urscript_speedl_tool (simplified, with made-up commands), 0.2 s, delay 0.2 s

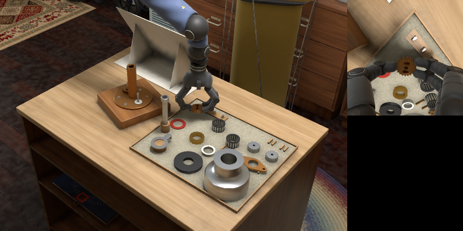R 93 1131 1465, 0 100 -5, 100 0 5, 37, tips 0 -30 158, 15 30 159, -15 30 160. Base. Camera 1175, 0 62 78, 100 0 0

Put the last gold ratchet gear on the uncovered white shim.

speedl(in_tool([0.020, -0.084, -0.040, 0.06, -0.01, 1.29]), a=5)
rq_move(218)
set_thumb([0.000, 0.000, 0.000])
set_index([0.000, 0.000, 0.000])
set_middle([0.000, 0.000, 0.000])
set_base([0.000, 0.000, 0.00])
